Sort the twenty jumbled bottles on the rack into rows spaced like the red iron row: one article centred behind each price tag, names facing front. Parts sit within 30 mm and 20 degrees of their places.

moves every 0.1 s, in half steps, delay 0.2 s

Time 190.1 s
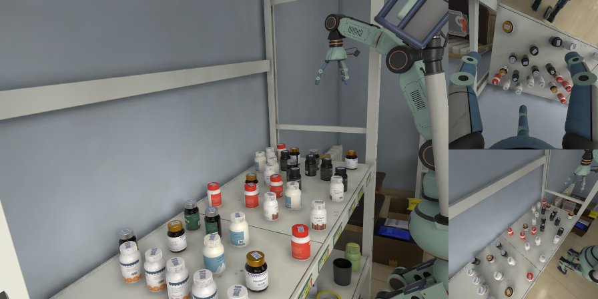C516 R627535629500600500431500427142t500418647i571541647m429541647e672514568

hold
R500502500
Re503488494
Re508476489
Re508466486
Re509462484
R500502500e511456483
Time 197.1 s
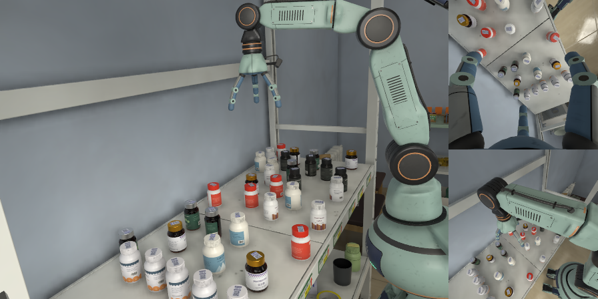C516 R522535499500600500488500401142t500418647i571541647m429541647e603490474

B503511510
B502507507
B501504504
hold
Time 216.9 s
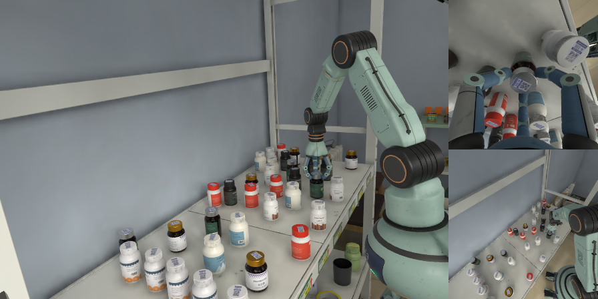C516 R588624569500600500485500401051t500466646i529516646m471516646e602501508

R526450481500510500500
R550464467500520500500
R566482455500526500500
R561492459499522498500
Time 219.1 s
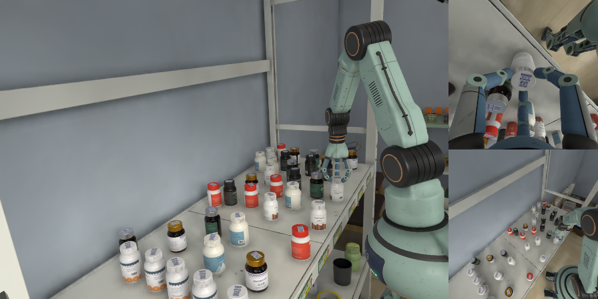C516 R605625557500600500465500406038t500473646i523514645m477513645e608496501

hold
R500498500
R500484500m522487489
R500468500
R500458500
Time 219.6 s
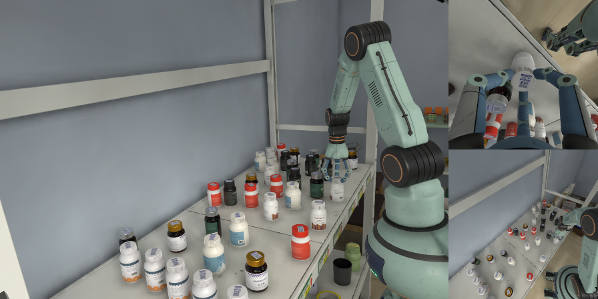C516 R605623557500600500465500406037t500474646i523514646m477514645e609496501

R499460498t500518493i479487489m521487490
R500476500
hold
hold
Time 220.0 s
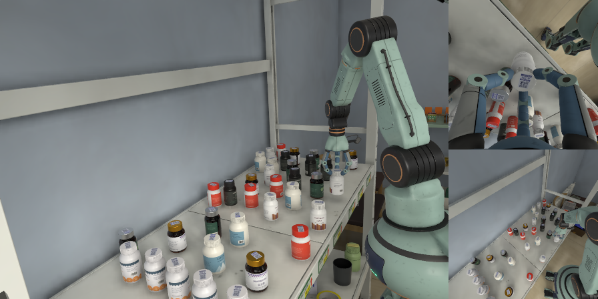C516 R605617557500600500465500406037t500474646i523514646m477513646e610493495

R500500500t500516493i480488490m519488490
Rt500515494i482488491m518489491
R503500505500510500500m517489492
R509500513500522500500
R515500521500538500500
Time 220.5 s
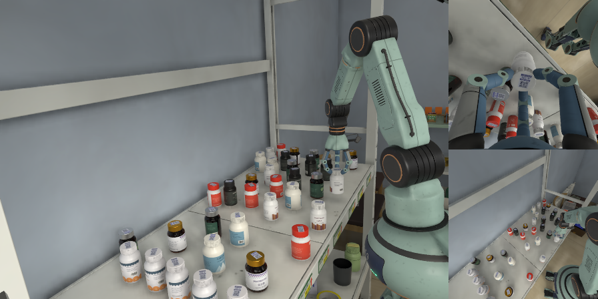C516 R605617557500600500462500407037t500474646i523514646m477513646e610494495

R519500526500552500500
R520500528502564499500
R523500528502576499500i483489492
R520498528500580500500t500514494
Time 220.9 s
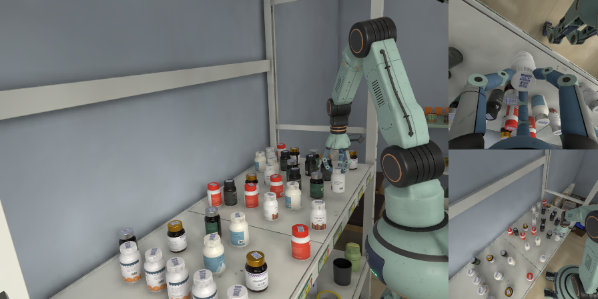C516 R609617563500600500431500428037t500474646i523514646m477513646e611495499

R520500528500580500500
R519500526502578499500t500515494
R519500523502578499500
R519500523500580500500i482488491
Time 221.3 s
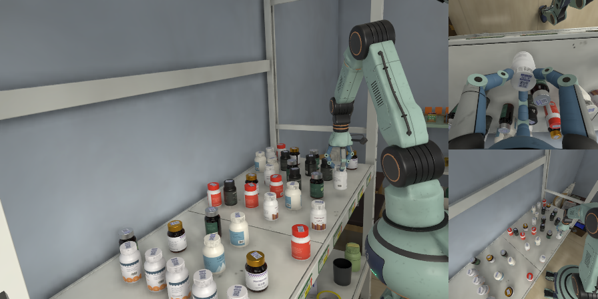C516 R613617569500600500402500480037t500474646i523513646m477513646e612497504

R517500524500580500500
R516500523500578500500
R517500524500580500500
R517500524500580500500
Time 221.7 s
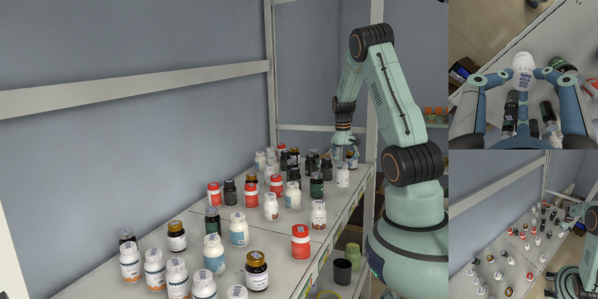C516 R617617574500600500406500533037t500474646i523513646m477513646e614498508

R517502524502580499500
R517502524502578499500
R517502524500580500500
R519506526500580500500
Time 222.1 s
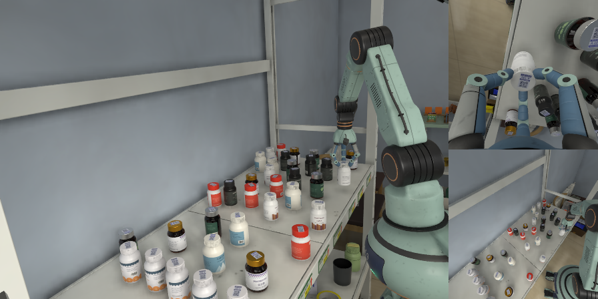C516 R621617580500600500447500585037t500474646i523513646m477513646e616501512

R520508528500578500500
R521510527502574499500
R519510523502566499500
R514514520500554500500
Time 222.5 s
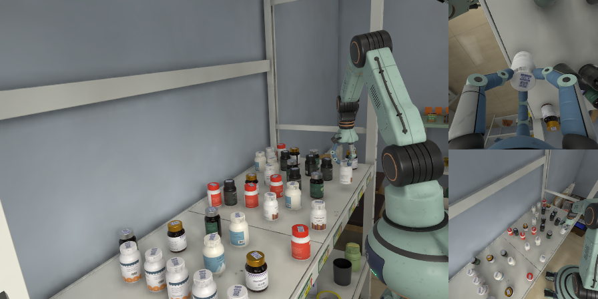C516 R625619586500600500504500600037t500474646i523513646m477513646e618504517

R510520515500544500500
R506524508502528499500
R502522503503514500500
R500518500
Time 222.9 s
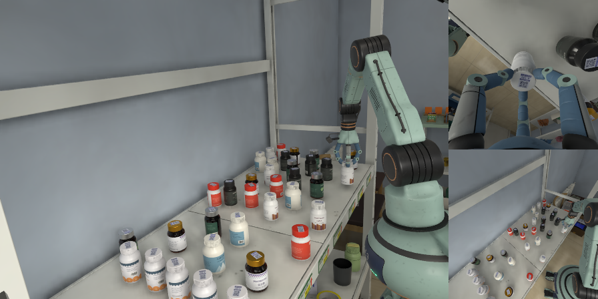C516 R628622589500600500535500594037t500474646i523513646m477513646e619507521

R500512500
R500506500500500500500
hold
hold
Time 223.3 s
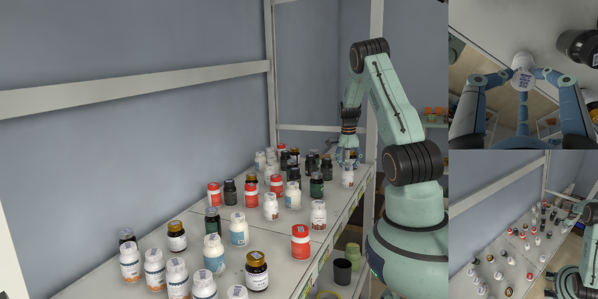C516 R627625589500600501539499592037t500474646i523513646m477513646e619508522

Rt500509497i489493496m511493496
Rt500502500i498499500m502499500
R502502499t500498500i501501500m499501500
R502500499t500496500i503502500m497502500
R500492500t500492500i506504500m493504500
R500478500t500490500i509505500m491505500
R502458506t500493500i506504500
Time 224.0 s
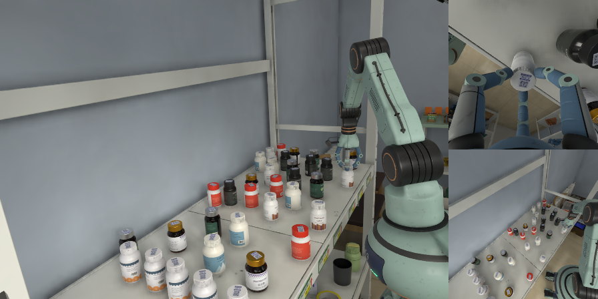C516 R628625589500600501539499592046t500469646i527515646m474515646e619507522

R507446520t500496500i505503500m495503500
R516450553t500498500
R525464583
R528484591497500500500
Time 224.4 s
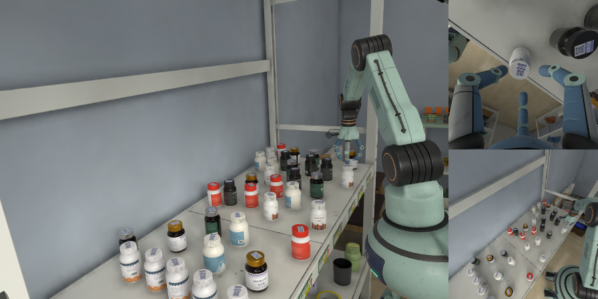C516 R630613597500600501539499592062t500461647i534520646m466520646e620507521

R526496585
R522500568
R515500548
R508500529
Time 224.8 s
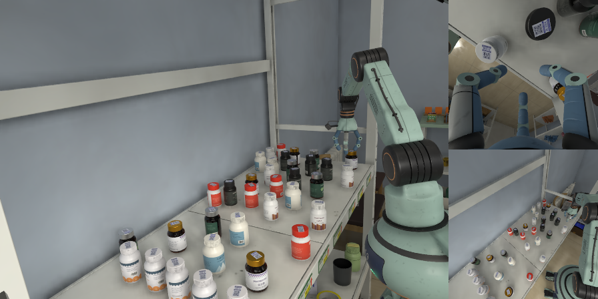C516 R634612613500600499539501592063t500461647i534520646m466520646e624518533

R503500515
R502500506
hold
hold
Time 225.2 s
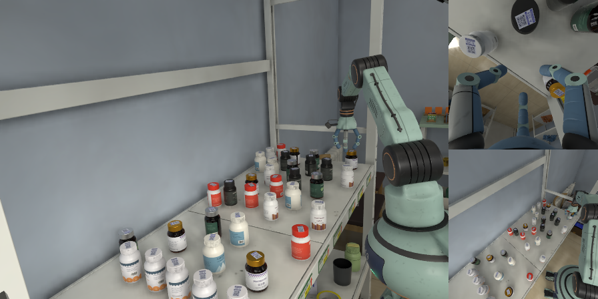C516 R636612617500600499539500592063t500461647i534520646m466520646e625521536

hold
B499498500
B496492500
B493484500
B490477500
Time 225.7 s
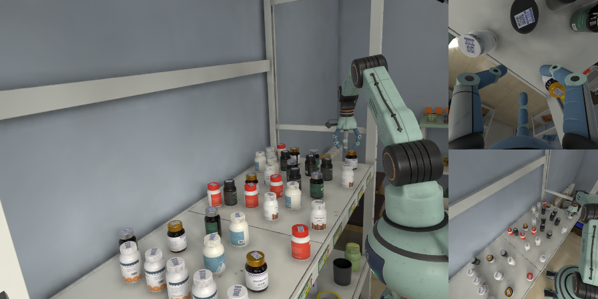C516 R636612618500600500539500592063t500461647i534520646m466520646e626521537

B487472500
B487471500
B488473500
B490478500
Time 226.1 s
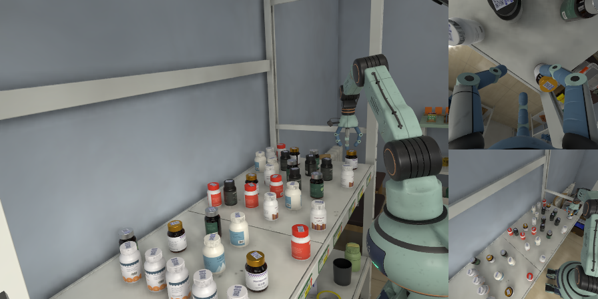C516 R642612630500600500539500592063t500461647i534520646m466520646e632521548

B493485500
B497493500
hold
hold
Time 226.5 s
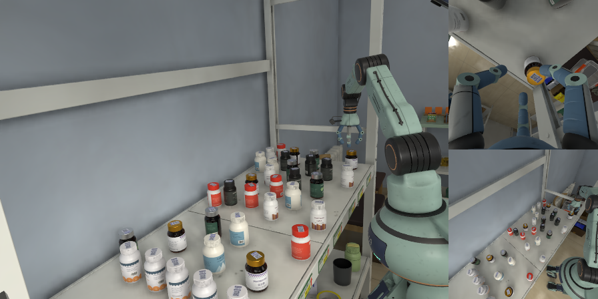C516 R646612637500600499539501592063t500461647i534520646m466520646e636521555

hold
hold
hold
hold
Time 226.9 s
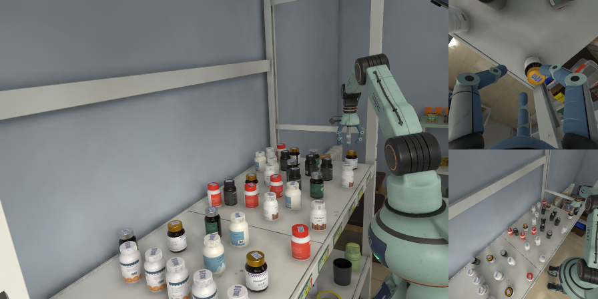C516 R646612636500600500539500592063t500461647i534520646m466520646e636521555

hold
R492500513
R484500526
R480504534
R482506533
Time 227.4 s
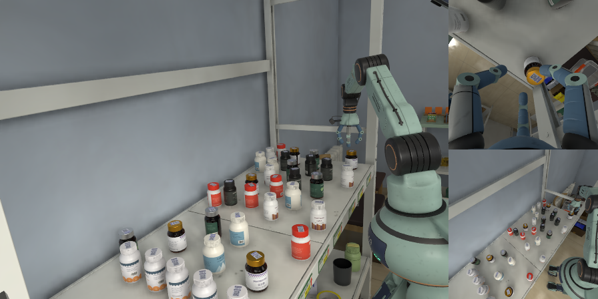C516 R645612638500600500539500592063t500461647i534520646m466520646e635524557

R489506523
R494504512
hold
hold
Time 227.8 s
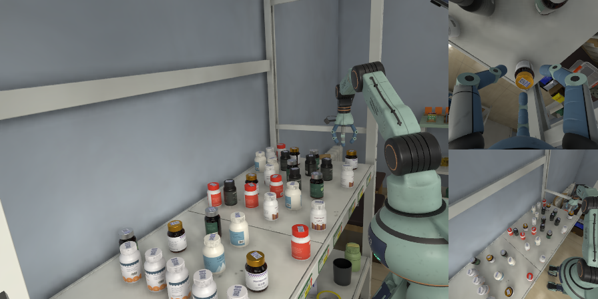C516 R641613644500600499539501592063t500461647i534520646m466520646e635529561

R500500500
hold
R503500500
R516500501
R531502502
R547510504
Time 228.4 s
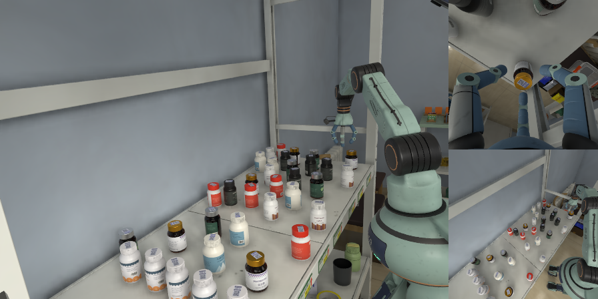C516 R642613644500600500539500592063t500461647i534520646m466520646e635529561

R554522503
R538536502
R520546500t500506500i495497500m504497500
R506546501t500502500i498499500m502499500
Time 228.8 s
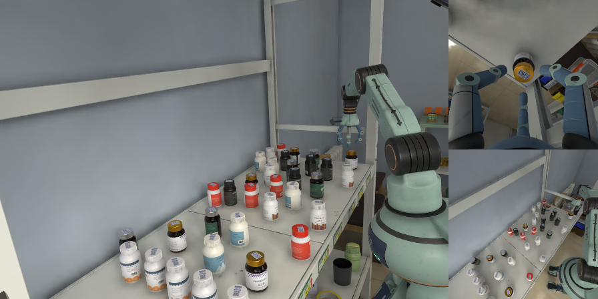C516 R652618645500600500539501592063t500461647i534520646m466520646e640532563

R501536502t500508498i490494498m510494498
R500526500t500505500i496498500m503498500
R500516500i497498501m503498501
R500506500t500503501i502501501m502499501
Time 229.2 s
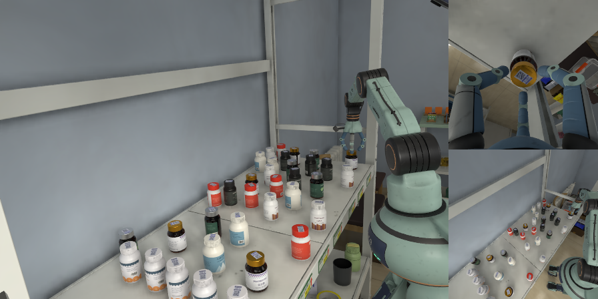C516 R653625645500600499539500592051t500466646i529517646m472516645e641535564

R500502500t500499501
Rt500504499i494496499m505497499
R500498500t500512496i483490494m514492495
R500482500t500520493i475485489m522488490
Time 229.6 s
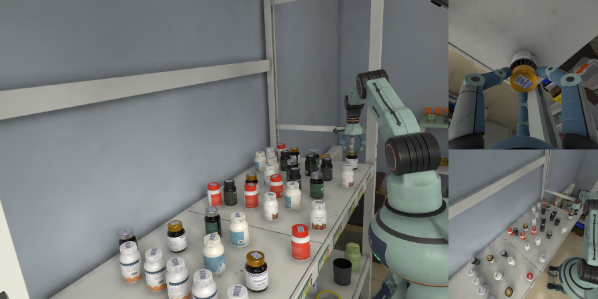C516 R653627645500600500539500592048t500469647i529517647m474515646e641536565

R500466500t500520492i476486488m523487488
R500458500t500518493i477486489m521488489
R500462500t500516494i479487490m519490491
R500476500t500515494i480488491m517491492
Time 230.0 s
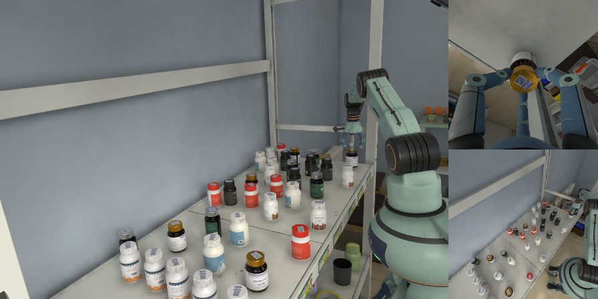C516 R653622645500600500539500592042t500472646i526515646m476513646e641533563

Rt500514494i481488491
Rt500514495i481489492m516491493
R500500500
R500500497
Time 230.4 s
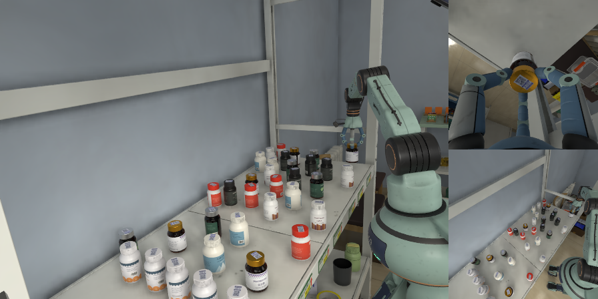C516 R653618645500600500539500592042t500471646i526515646m476513646e641532563

R500500483
R500500466500502500500
R500502446500504500500
R500508431500504500500
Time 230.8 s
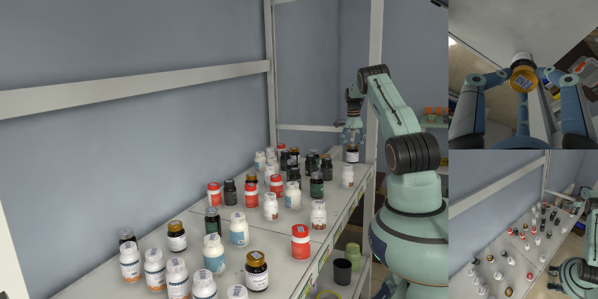C516 R653618642500600500539500592042t500471646i526515646m476513646e640528560

R501522443500504500500
R502532464
R501534484
R499528496
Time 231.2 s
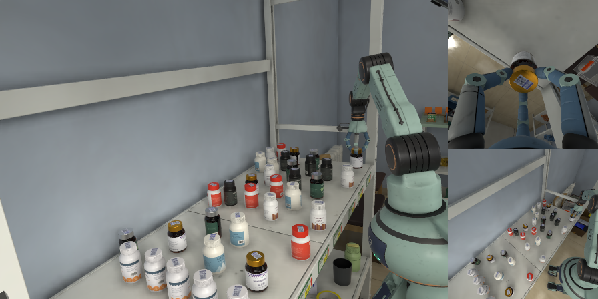C516 R654623630500600500542500591042t500471646i526515646m476513646e639520554

R500516500
R500508500
R500504500
hold
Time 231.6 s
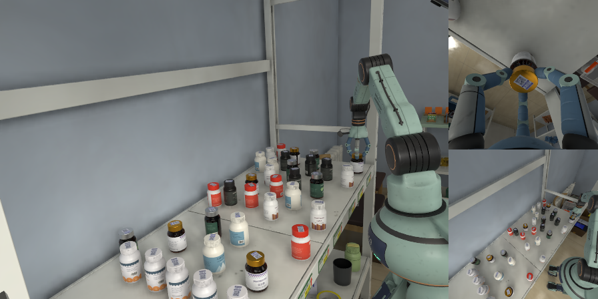C516 R654627629500600500542500591042t500471646i526515646m476513646e639522555

Rt500513495i482488492m516492493
hold
Rt500510496i486491494m513494495
R500502500t500504499i495497499m504498499
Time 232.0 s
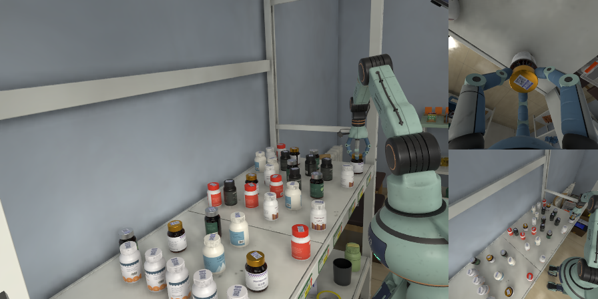C516 R654627629500600500542500591042t500471646i526515646m476513646e639522555

Rt500499500i501501500m499500500
R500502500t500497500i502502500m497501500
Rt500495500i504503500m496502500
R500492500t500490500i508505500m491506500
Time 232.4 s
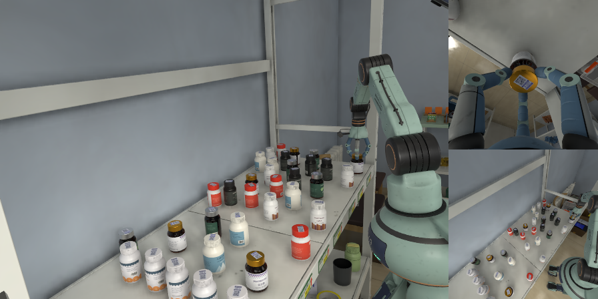C516 R654627629500600500542500591046t500469646i528516647m474514646e639522555

R499476498t500492500i506503500
R490458497
R474448491t500499500
R440454481
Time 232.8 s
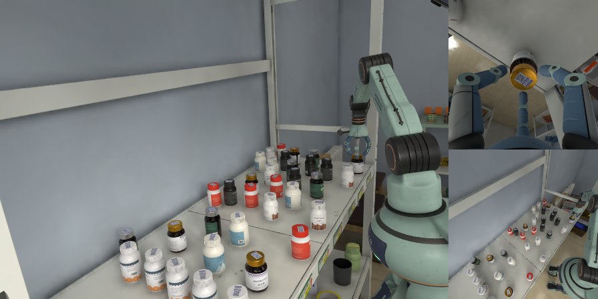C516 R652621629500600500542500591064t500460646i534520647m466520646e638519553

R409466472
R394480468
R392492466
R402498469
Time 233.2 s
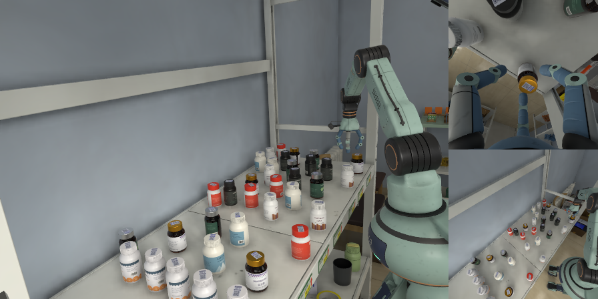C516 R635615623500600500542500591064t500460646i534520647m465520646e629512546

R413500471
R432500477
R450500484
R469500490
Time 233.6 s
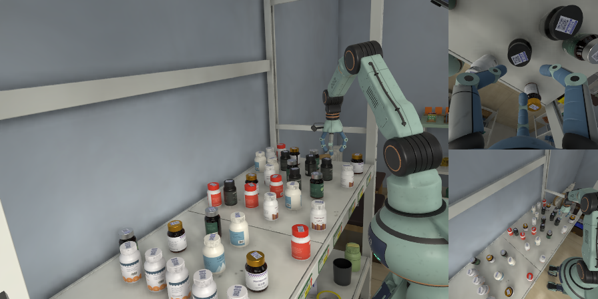C516 R616614616501600500542500591064t500460646i534520647m465520646e621509541

R485500496
hold
R500500500
hold
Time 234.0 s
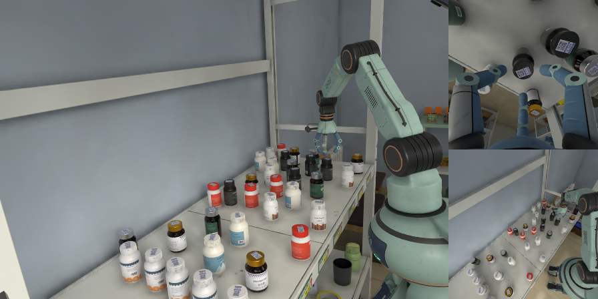C516 R612614615500600500542500591064t500460646i534520647m465520646e619509540

hold
R504510499
R506520498
R506528498
R502536499t500505500i495497500m504497500
R500534500t500511500i490494500m510494500
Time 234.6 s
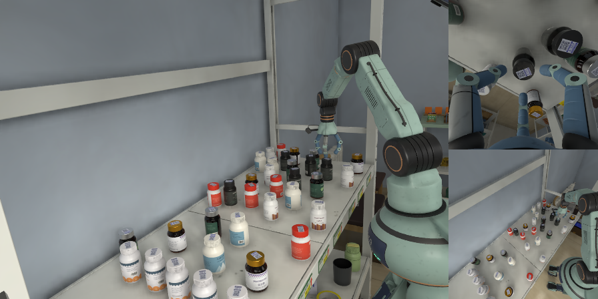C516 R613617615500600500542500591064t500460646i534520647m465520646e619510541

R500526500t500511500i490494500
R500518500t500501500i498499500m502499500
R500512500t500506498i491495497m508496498
R500506500t500513495i483490492m516491493
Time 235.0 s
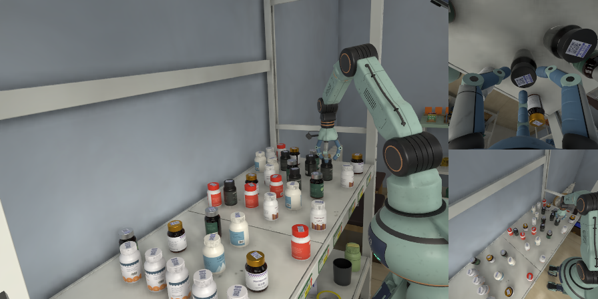C516 R613624615500600500542500591046t500469647i527516647m473515646e619512544

Rt500521493i475485488m524486489
Rt500519493i478486489m520489491
R500500500m519489491
Ri479486489
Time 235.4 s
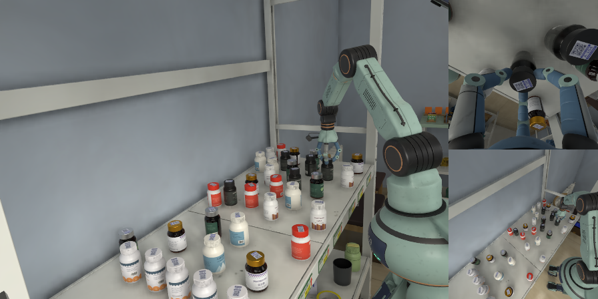C516 R613625615500600500542500591039t500472646i523515645m478513645e618512544

R500498500i479485489
R500482500
R500466500
R500458500
R500462500
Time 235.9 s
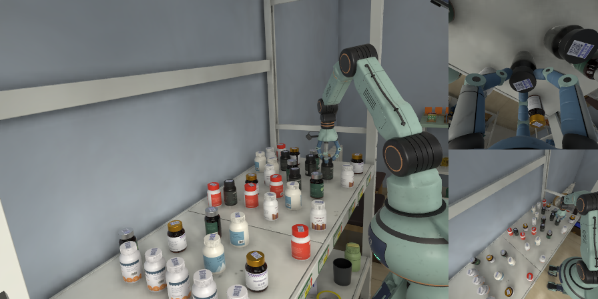C516 R613621615500600500542500591039t500472646i523515645m478513645e619511543

R500476500
hold
hold
hold
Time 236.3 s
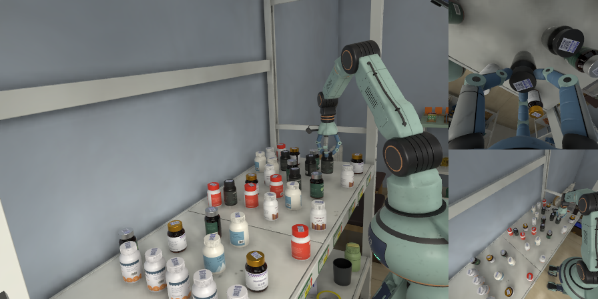C516 R613616614500600500542500591039t500472646i523515645m478513645e619509540

R499480498i480484490
R497458495
R491436484
R481424470500498500500
R466416448
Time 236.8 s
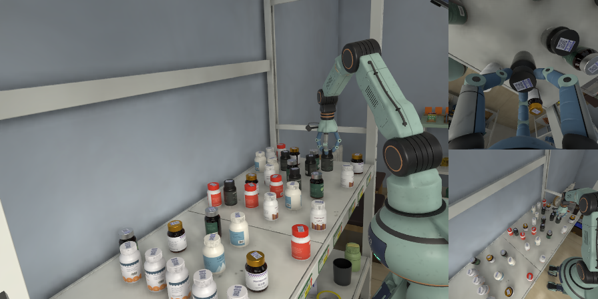C516 R612608613500600500542500591039t500471646i524514646m478513645e619505536

R453420428500498500500
R443434413500496500500
R437448405
R434462400497496500500
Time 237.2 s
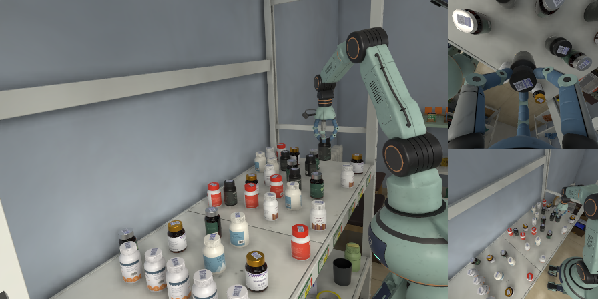C516 R604592601500600501540499592039t500471646i524514646m478513645e618496518

R432472398497496500500i479485488m517488491
R431482397498496501500
R432488394498496501500
R431494392498496501500
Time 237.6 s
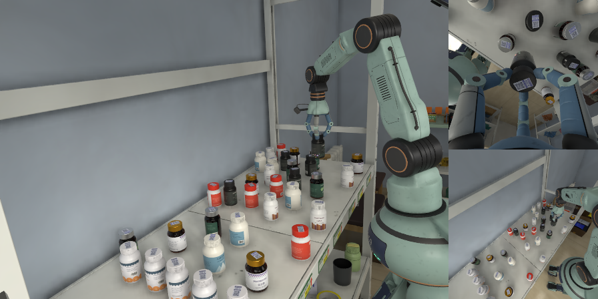C516 R588584575500600501537499593039t500471646i524514646m478513645e618490500

R430500395498496501500
R431510397498496501500
R431520397498496501500
R435538402
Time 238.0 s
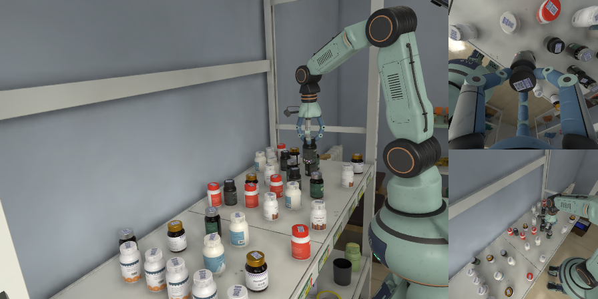C516 R576584555500600501535499594039t500471646i524514646m478513645e622488487

R439558411498496501500
R448580424
R457596437497498502500
R470600455497498502500
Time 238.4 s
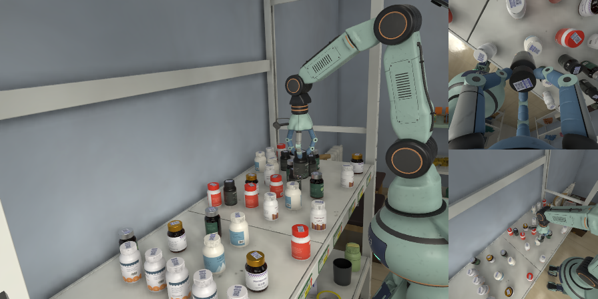C516 R563594534501600501532498595039t500471646i524514646m478513645e620488487

R480596472498498501500
R490582485498498501500
R496566491t500519492i480484489m517488491
R498548497
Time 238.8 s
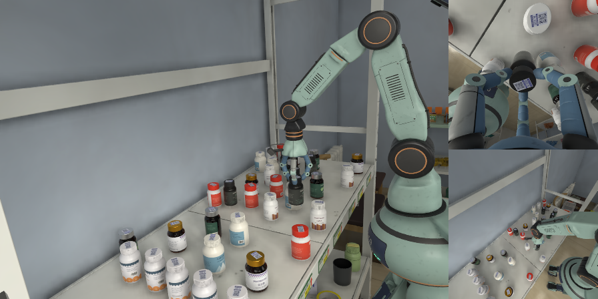C516 R557615525501600500531500595039t500471646i524514646m478513645e608492493

R500534500
R500520500
R500512500
hold
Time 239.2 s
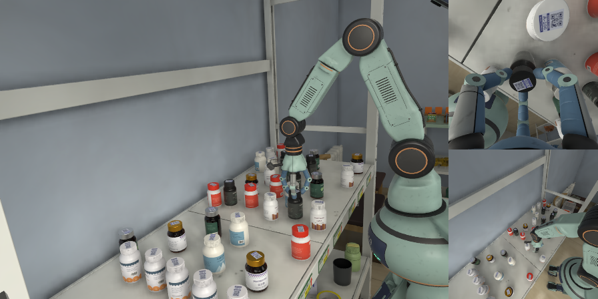C516 R557625524500600500530500595039t500471646i524514646m478513645e602494496

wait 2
Rt500510497i489492496m509493497
R502500499t500499500i499500500m501500500
Rt500498500i502501500m498501500
R500498500t500496500i503502500m497502500
